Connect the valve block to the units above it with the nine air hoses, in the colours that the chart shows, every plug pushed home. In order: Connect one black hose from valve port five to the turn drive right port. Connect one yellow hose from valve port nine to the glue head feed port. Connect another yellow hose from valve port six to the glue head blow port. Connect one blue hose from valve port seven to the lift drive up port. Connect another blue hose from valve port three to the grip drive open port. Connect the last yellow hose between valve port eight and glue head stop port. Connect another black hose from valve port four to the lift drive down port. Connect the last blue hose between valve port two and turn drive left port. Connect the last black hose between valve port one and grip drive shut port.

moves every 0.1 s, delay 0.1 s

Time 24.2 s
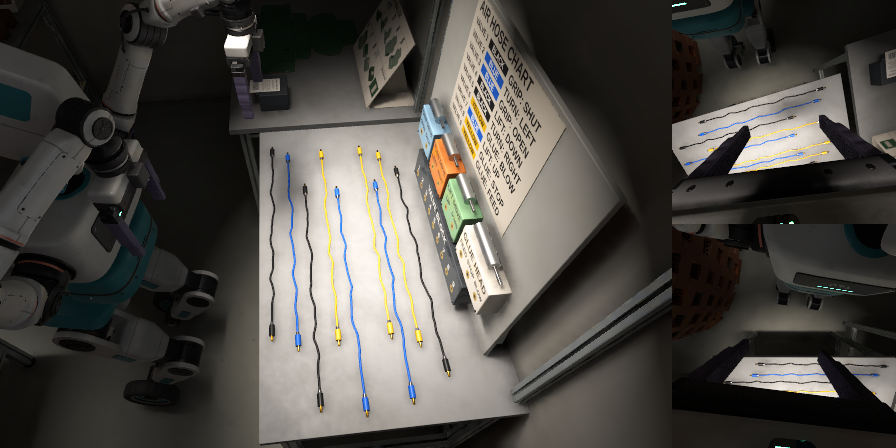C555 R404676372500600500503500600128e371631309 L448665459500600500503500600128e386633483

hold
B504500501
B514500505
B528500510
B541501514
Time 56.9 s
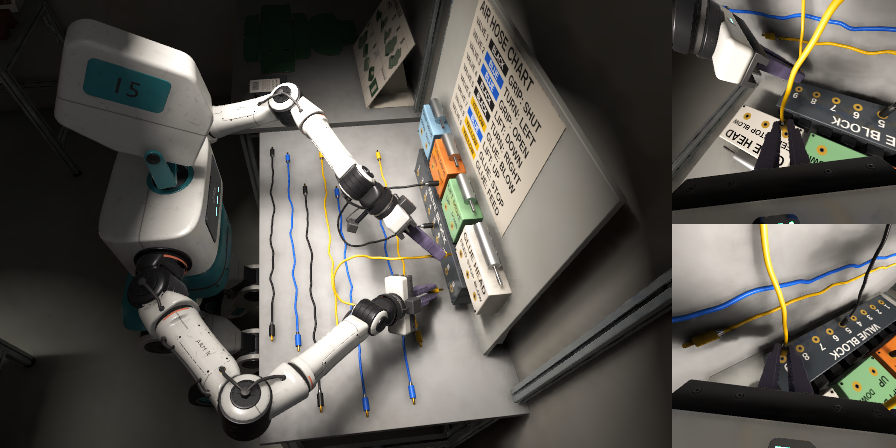C555 R561744370566556551492439578013e462688289 L560711377575559470490554583013e470672460

R511500501 L510500501
R509499501 L509500500
R509499501 L509500501
R509500500 L510499502
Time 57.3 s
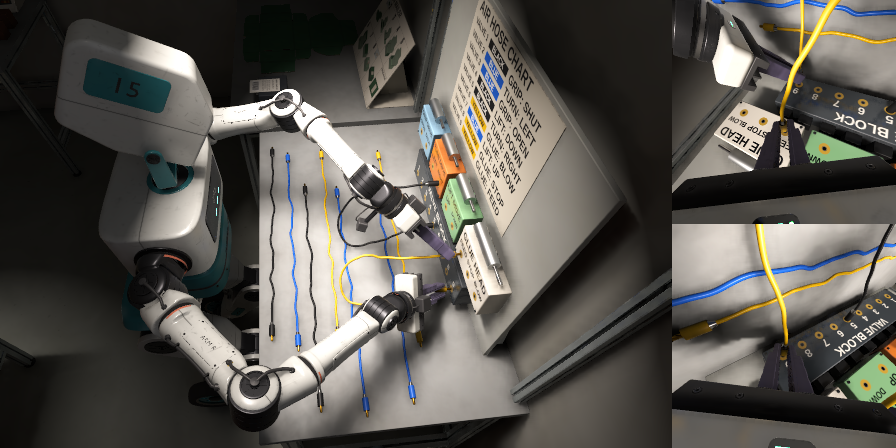C555 R567744371565557550494438578013e466688292 L566712377574560469491554583013e470674458

R512499499 L512498502
R514499499 L514498503500500499500
R516498498 L515497503
R519498498 L519497504
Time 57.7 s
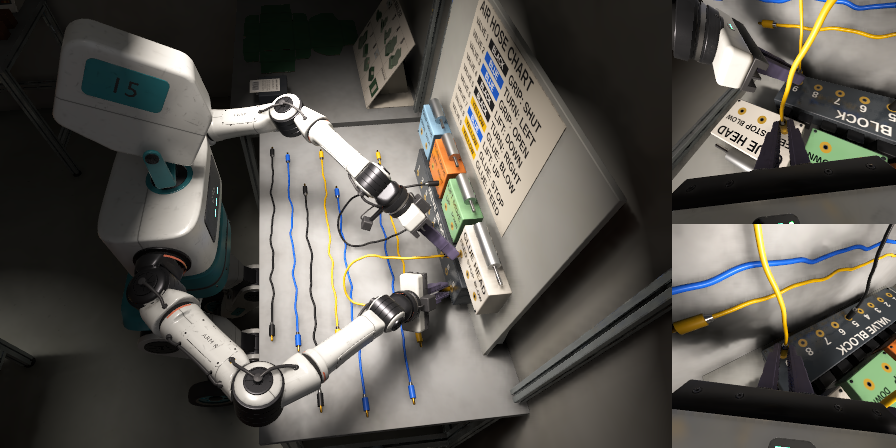C555 R568744371564558550494439579013e467689294 L568712378573561469491554584013e470676455

R519498498 L520496504
R518497498 L517496504
R517498498 L516497504
R511499498e502493503 L511498502
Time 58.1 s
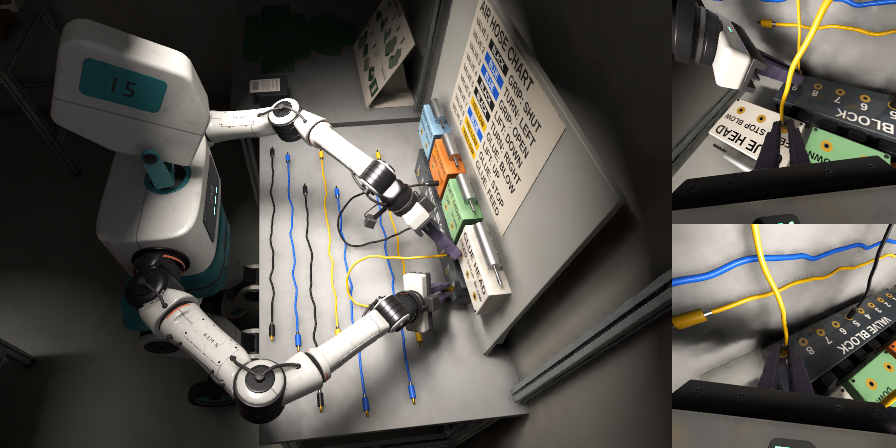C555 R570744371562559551493439579013e468690295 L570712378571563469490553584013e470677453

R505500499 L505499501
R502501499 L502500500
R499501499 L499500500
L499500500
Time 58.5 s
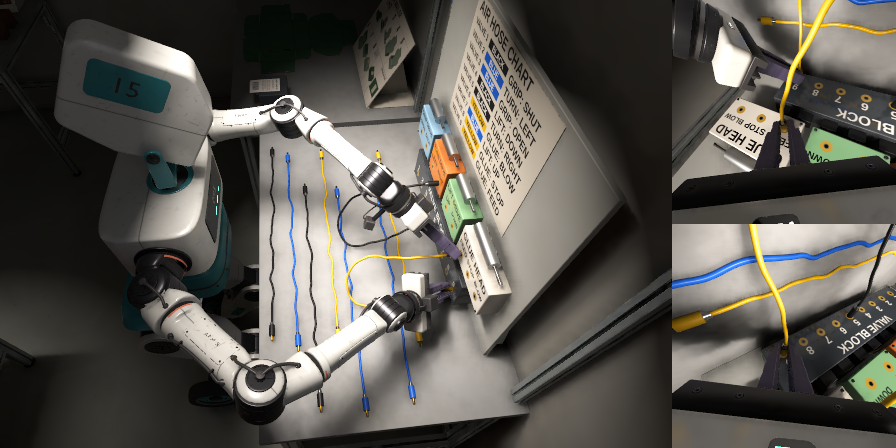C555 R570744371565557550493438579013e468688294 L570712378573560469491554584013e471676455

hold
hold
hold
R501501499500501501512 L501500500500500500512
R503501499 L503500500
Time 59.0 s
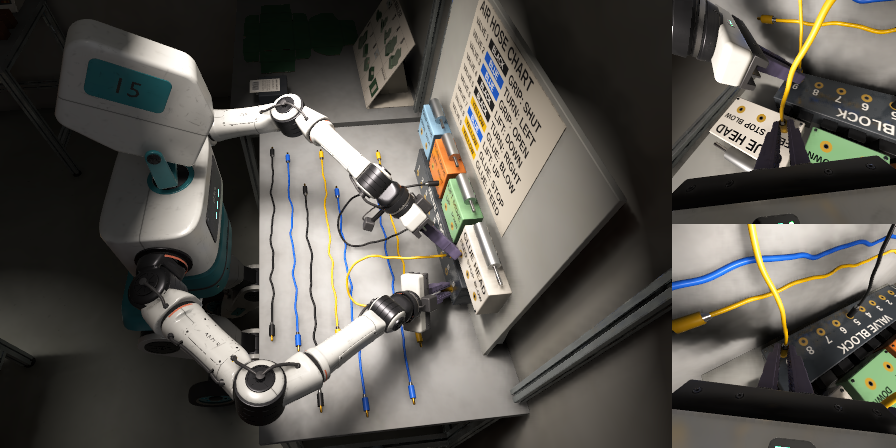C555 R570744372565557550493438578013e467688294 L569712378574559469491554583013e470676456

R503501499
R502500500500500500500 L503500500
hold
hold
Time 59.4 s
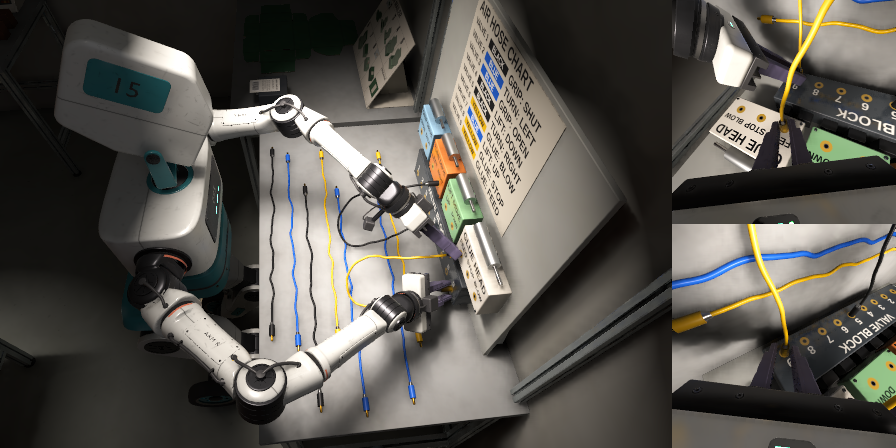C555 R570744371565557550494438578025e468688294 L570712378574560469491554584026e470676455

hold
hold
R497497498 L496497502
R492493496 L491494504
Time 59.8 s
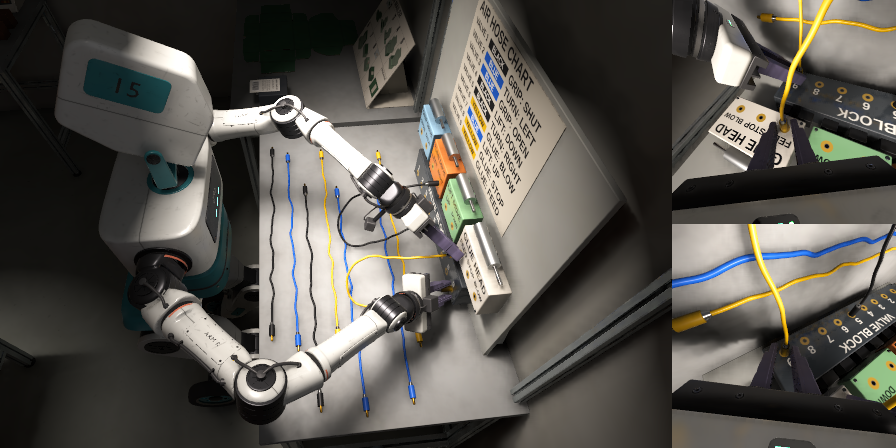C555 R570744371565557550494438578025e468688294 L570712378574560469491554583025e470676455

R486486493 L483490508500499500500
R481479490500502500500 L477487513
R478469490500504500500 L474486520500497500500e492477528
R477460491500505500500 L472487524500495501500
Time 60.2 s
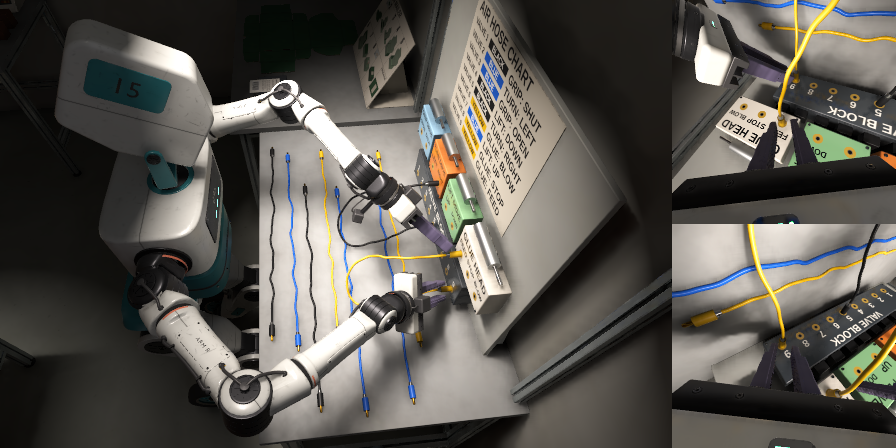C555 R564737367566557548496438578025e463685289 L562707382575559470490555583025e469671463

R481455489500508500500 L474489526500493501500
R485453487499511500500e484480493 L480491528501492501500
R490457486498512501500 L486494532502491501500
R494465485498513501500 L490495536502489501500
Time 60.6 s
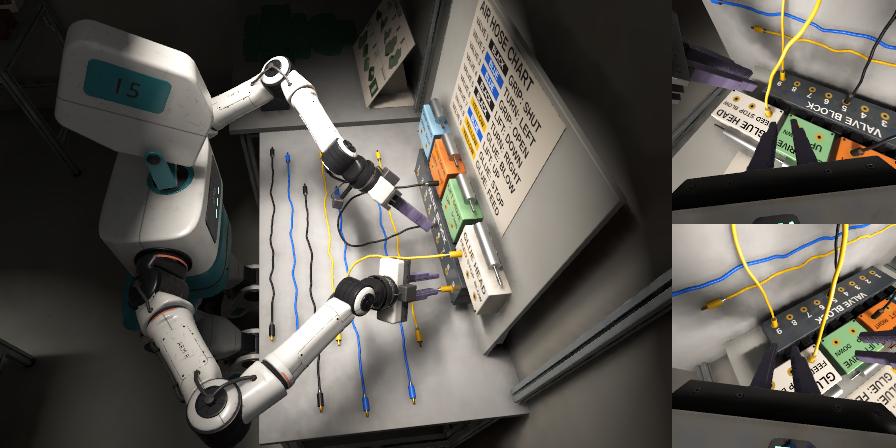C555 R556720363572557540504439579025e454678284 L553703392577559477483555582025e465662474

R499476484496513501500 L494496542503486502500
R501486485494513501500 L496498549505484502500
R502494487493513502500 L497499555506483503500
R502499487492513503500 L496500558507483504500
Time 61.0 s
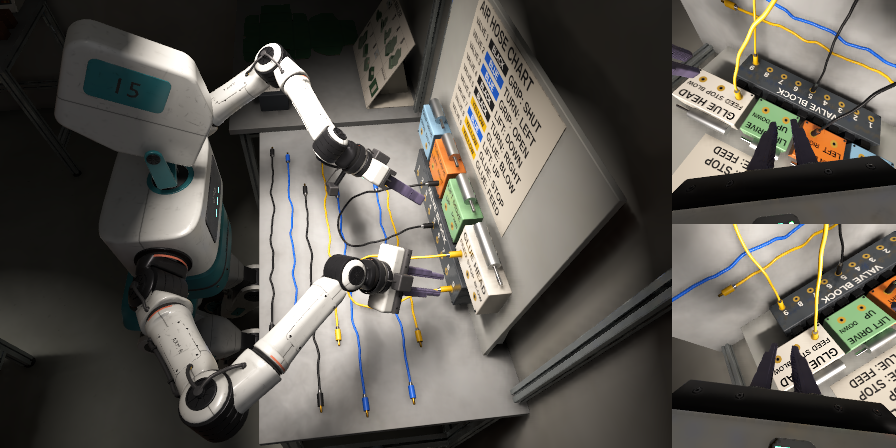C555 R555708356577559522521443580025e453672285 L549701411579561495466550579025e461657480

R502500487492513503500 L494500558507482504500
R500500487492512503500 L493500558507482504497
R500500487492512503500 L493500557506482505500e493492506
R499500489492513504503 L492501555506482506500
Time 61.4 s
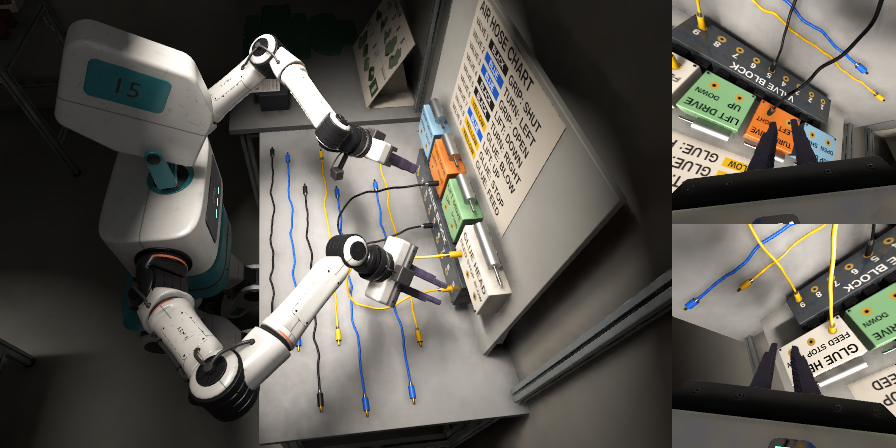C555 R556708350576565498540455580025e457666291 L546701439572565525440539570025e457654485

R499502490492513504500 L493502554505482505500
R499504490493512505500 L493505552505482505500
R499508491493512505500 L493509550505482506500
R499511492493513505500 L493513547504482507500
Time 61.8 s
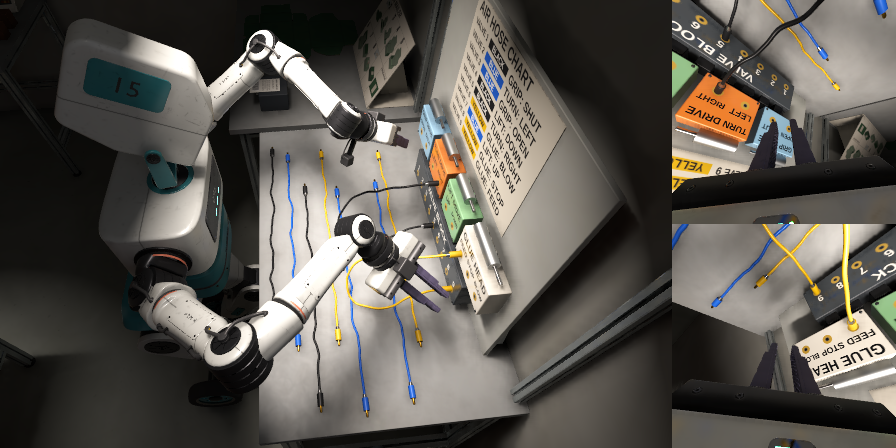C555 R555709346571568479556466576025e462661300 L543702460559568544423530556022e455653488

R499516494494513505500 L492519545504482507500
R499521496494512506500e516499528 L489525543504482507500
R497526497494512506500 L487531538503482507500
R496529499494512506500 L486535535502482506500
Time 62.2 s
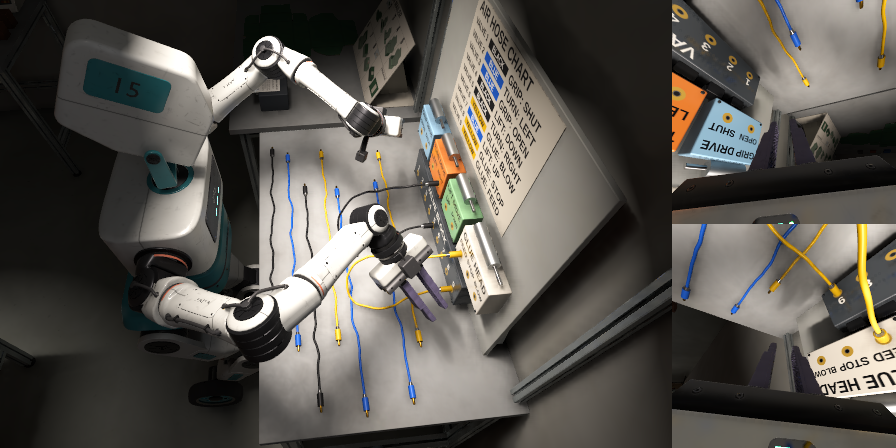C555 R555717343557570457573480565028e469660312 L538712482534570563406517531022e458657489

R495534500495512506500 L487540532502483506500
R495536501495512506500 L490543529501483507500
R496537503496511506500 L496544525501484507500
R498538505497510506500 L501544521501486506500
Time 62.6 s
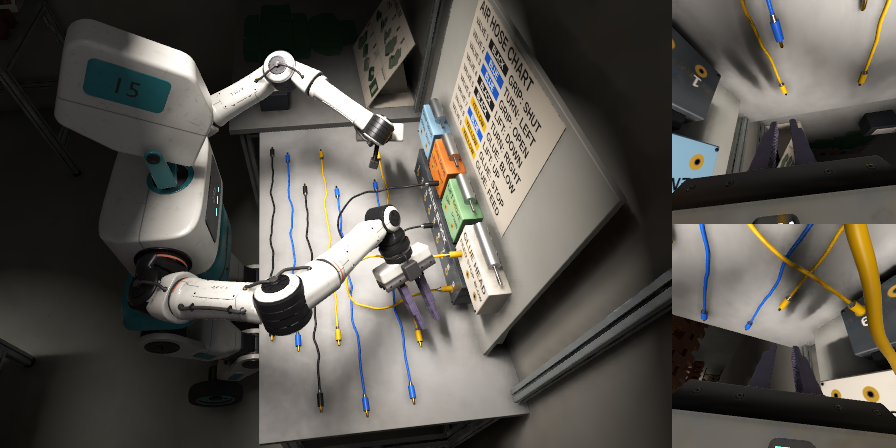C555 R553732343541571442586492551028e477665324 L533730496508571570400507505022e463667488

R499535504497508505500 L503540516500489505500
R499530503498505504500 L504533510500492503500
R499521501499503502500 L503523505500496501500
R500513500 L502514502
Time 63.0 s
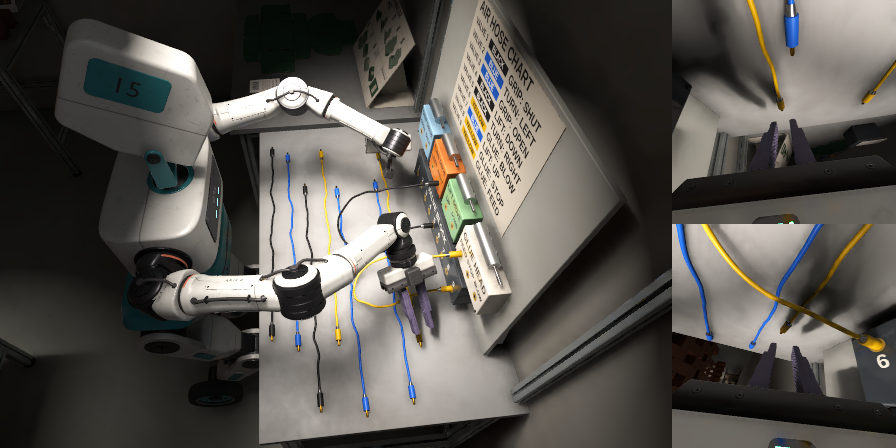C555 R552745344530571436591499542028e483675335 L534745502493571570400500490022e470681482

R500506501 L501506501
R500502501
L500500500500500500500
hold
hold
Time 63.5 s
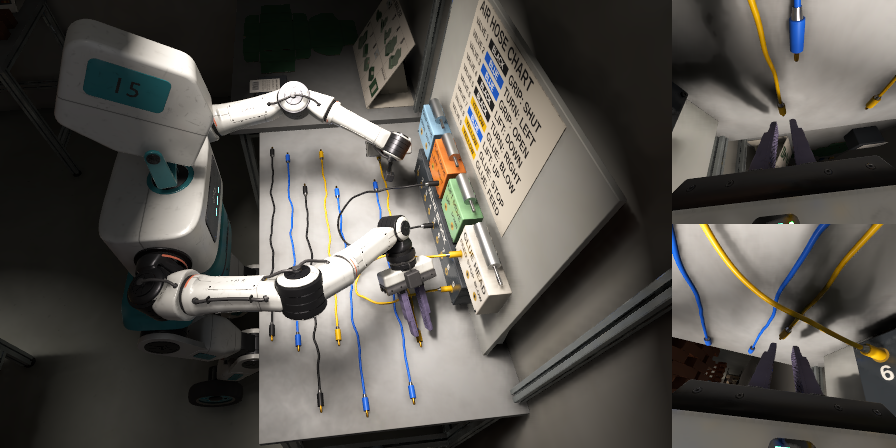C555 R552749344529571436591500541028e483677336 L534748502492571570401500489022e471684481

R501507500 L501508499
R501514501 L501515498
R500518501 L500518498
R500516500 L500515499
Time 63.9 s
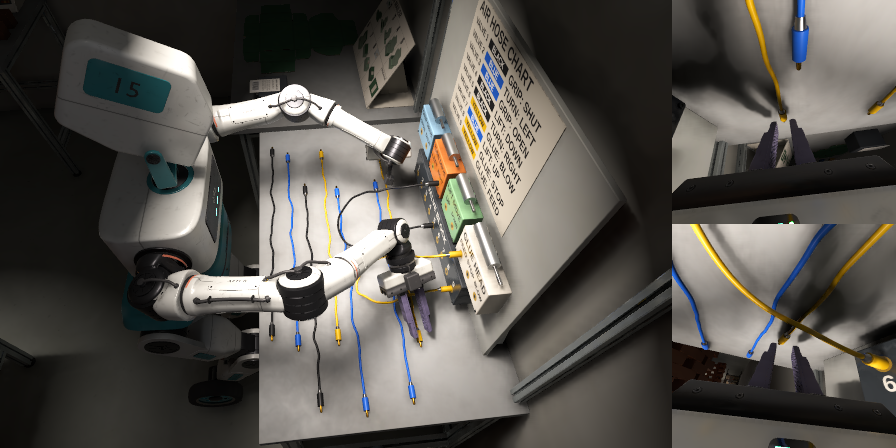C555 R552753345529571436591500541028e484679336 L534753502492571570401500489022e471686480

R500512500 L500512500
R500508500 L501509500
R500504500
R500502500
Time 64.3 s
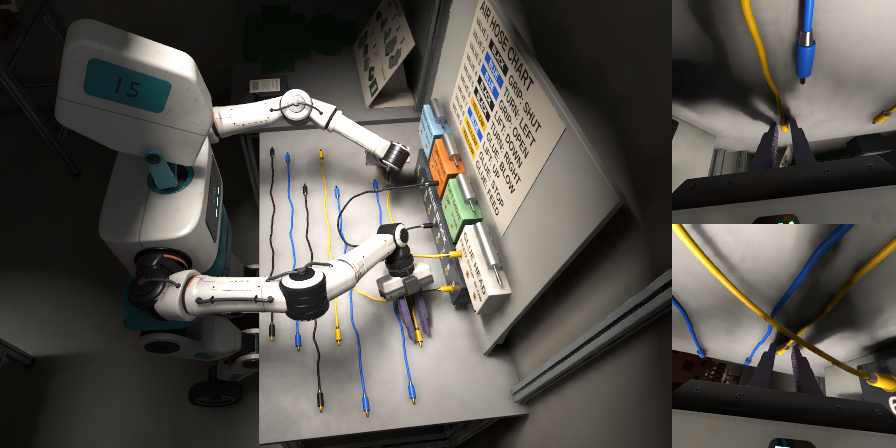C555 R552757345529571436591500541028e484682337 L534757502492571570401500489022e472689480

hold
R500501500500500500472 L500501500500500500478
hold
R500502500
hold
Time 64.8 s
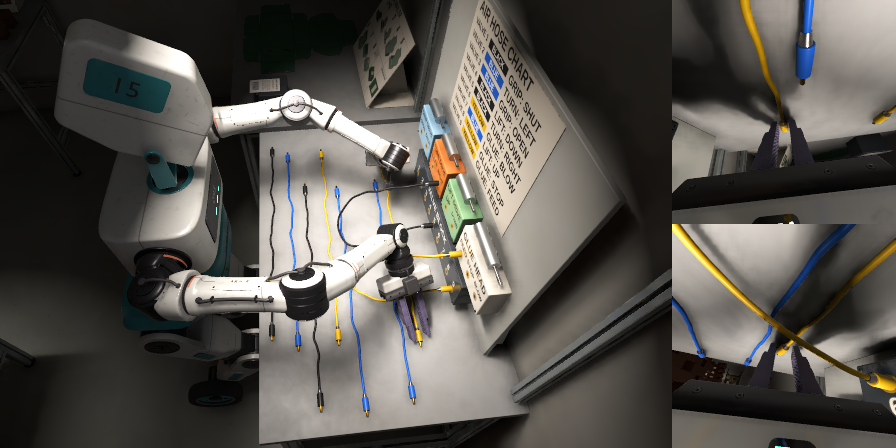C555 R552757345529571436591500541028e484682337 L534757502492571570401500489014e472689479

hold
hold
hold
hold
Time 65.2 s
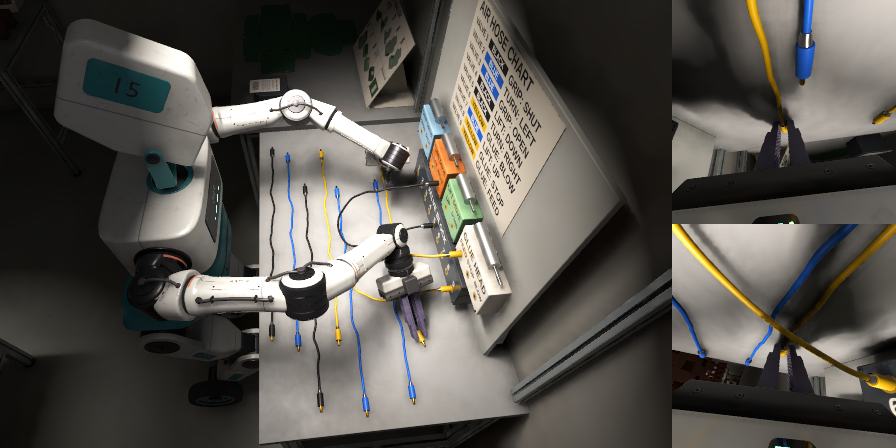C555 R552757345529571435591500541013e485682338 L534757502492571570401500489013e472689479

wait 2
R501497500 L500497499
R500492500 L500492499
R495483499 L495483497500501500500
R489477498500499500500 L489477494500503500500
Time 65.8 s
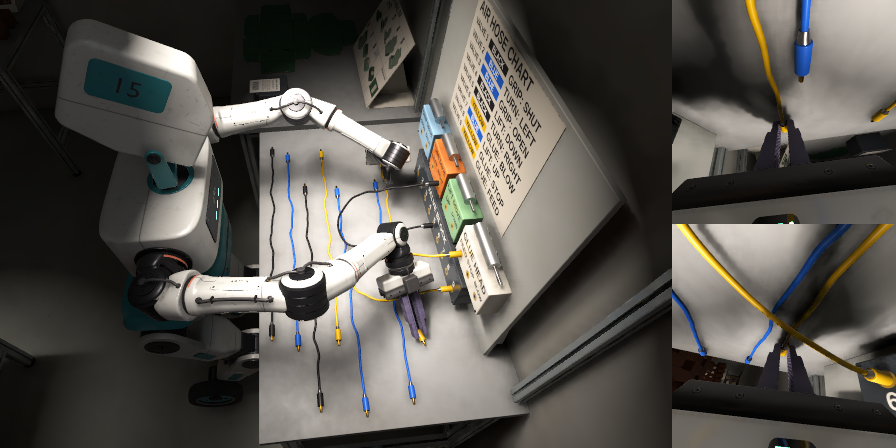C555 R552755345529571436591500541013e484682337 L534755501492571570401500489013e472688480

R479474496 L480473491500506500500
R470474494500498500500 L471473489500508500500e483464526
R462474491500498500500e484472472 L464474487500509501500
R458475489500498501500 L458476486500510501500
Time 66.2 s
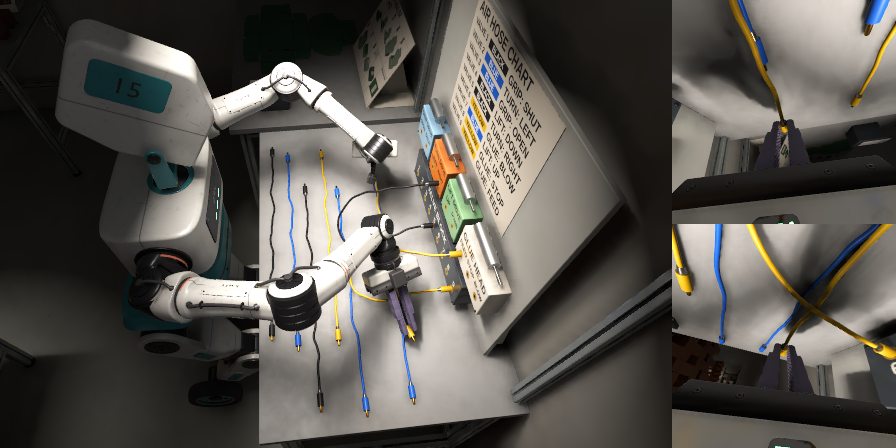C555 R541744343532571437590499544013e481673329 L524744497501570571400501501013e466675489

R456476488499498501500 L457477485500511501500
R456477488499498501500 L457477485500512501500
R459477488500498501500 L460476485500511501500
R463476489500497501500 L465476485500511501500
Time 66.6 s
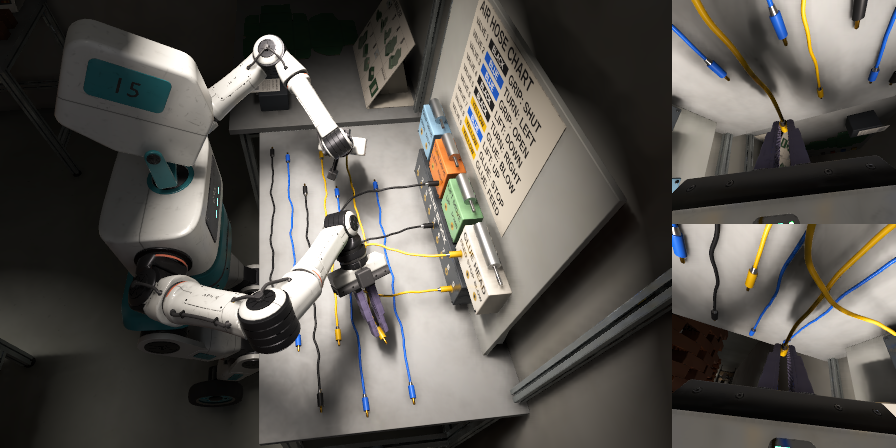C555 R523733338535571438587499549013e472662316 L506733490515570570402501519013e456663500

R476476490500496500500 L478475483499511500500e481474501
R491474491501494498500 L494473481499511499500e483473494
R508473492502492497500 L514471478499512497500e490481491
R522473494502490496500 L528471475498513496500
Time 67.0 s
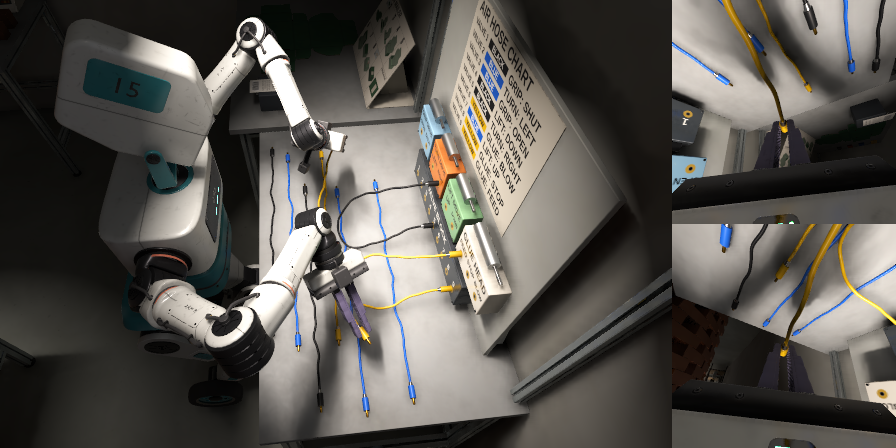C555 R515722334542571443583496556013e463657305 L499722482528571565407503536013e447652502

R530473496503489496500 L536471472497514495500
R532473497504488495500 L538472470497515494500
R531476496504487495500 L539474468497516494500
R531479497504486494500e485506481 L539477466496516494500
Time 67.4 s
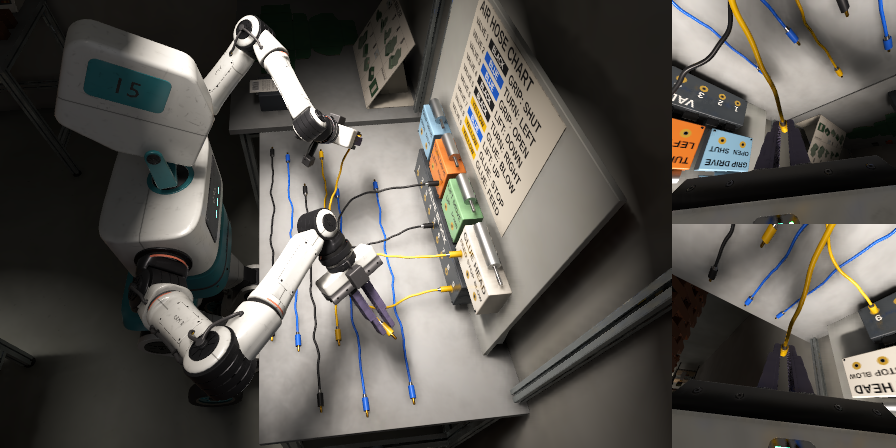C555 R527711332555570455572488569013e456657297 L515709470546570555417511555013e447649497

R531483497505485494500e485509481 L538482464495516494500
R529487497506485495500 L536486462495517494500
R527492499507485496500 L534491459494518494500
R526496501506485496500 L532496456494518495500
